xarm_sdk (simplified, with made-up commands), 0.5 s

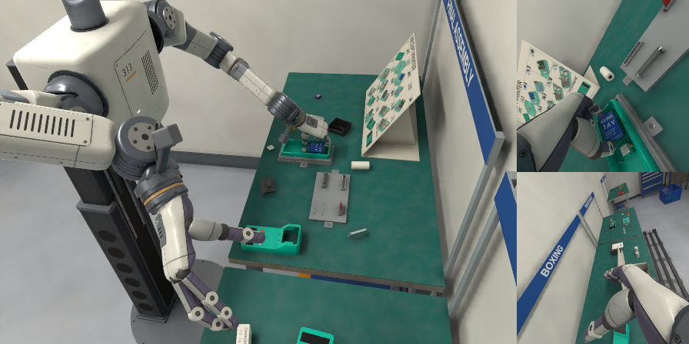R 491 -462 503, 83 4 -56, -11 -97 -23, 96, tips 15 -12 123, 21 106 124, 4 106 125, -13 107 122, -28 104 102. L 486 375 48, 0 36 -93, -100 1 0, 32, tips 14 -13 124, 15 -76 126, 6 -44 68, -10 -41 60, -22 -40 55. Camera 618 -739 961, -23 70 -68, 97 22 -9
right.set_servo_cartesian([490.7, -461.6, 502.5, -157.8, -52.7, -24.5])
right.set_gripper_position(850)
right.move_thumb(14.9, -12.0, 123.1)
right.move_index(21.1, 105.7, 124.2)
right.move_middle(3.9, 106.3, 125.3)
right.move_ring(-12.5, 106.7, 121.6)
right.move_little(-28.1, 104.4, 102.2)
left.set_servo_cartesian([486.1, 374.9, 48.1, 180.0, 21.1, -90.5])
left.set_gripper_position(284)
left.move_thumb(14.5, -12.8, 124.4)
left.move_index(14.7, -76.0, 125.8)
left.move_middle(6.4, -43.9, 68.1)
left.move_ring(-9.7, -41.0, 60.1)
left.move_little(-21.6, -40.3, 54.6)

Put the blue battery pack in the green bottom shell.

right.set_servo_cartesian([490.5, -461.5, 502.6, -157.8, -52.7, -24.5])
left.set_servo_cartesian([486.1, 374.4, 36.1, 180.3, 20.5, -90.6])
left.set_gripper_position(153)
left.move_thumb(14.4, -19.5, 123.4)
left.move_index(15.3, -69.8, 124.5)
left.move_middle(6.5, -43.9, 69.0)
left.move_ring(-9.7, -40.9, 61.3)
left.move_little(-21.3, -40.3, 55.0)
